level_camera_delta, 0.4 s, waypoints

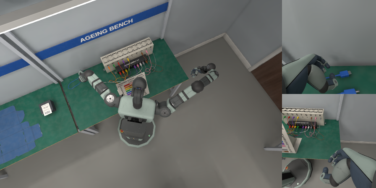R 488 1369 603, -51 71 -48, -4 55 84, 10, tips 15 24 91, 14 56 92, 5 36 62, -8 34 55. L -576 1676 769, 20 86 46, 88 5 -48, 10, tips 14 -24 90, 15 -56 92, 5 -37 62, -8 -34 56. Base. Camera 2523, 2 95 30, 100 -2 0

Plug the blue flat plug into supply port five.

R501500500500500500499t500500500i500500500m500500500r500500500 L497507502500501500499t500500500i500500500m500500500r500500500 B500500500
